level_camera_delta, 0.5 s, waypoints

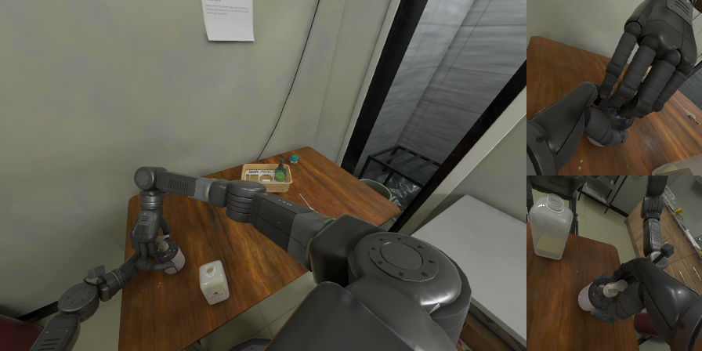R -319 539 300, 0 100 -1, -7 -1 -100, 43, tips 15 17 124, 21 75 125, 4 75 125, -13 76 122, -27 78 110. L -311 598 301, 85 42 31, 34 0 -94, 62, tips 15 -8 124, 21 -84 125, 4 -86 125, -13 -87 122, -28 -82 110. Base. Head -42 38. Camera 673, 1 63 78, 100 -2 0

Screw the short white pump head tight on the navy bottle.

R500501501501495500495t499503501i500499501m500499501r500499500l500499500 L500500500500500500485t501471496i499517498m500510499r500502500l500501500 B500500500
